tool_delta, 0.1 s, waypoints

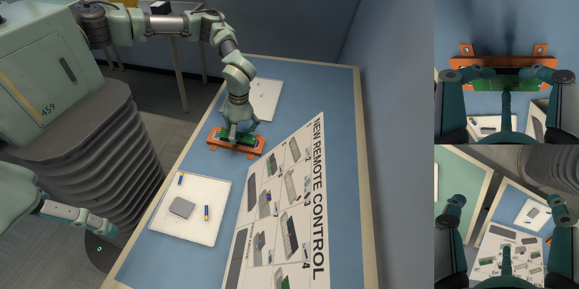R -252 305 106, 0 100 0, 39 0 92, 142, tips 0 -82 147, 71 41 147, -71 41 147. L 41 561 541, 0 100 0, 99 0 17, 47, tips 0 31 133, 26 -14 133, -29 -18 134. Base. Camera 598, -4 75 66, 100 6 0

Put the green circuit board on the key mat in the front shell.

R500500500 L500501500500500500486t500497499i497501499m506505497 B500500500
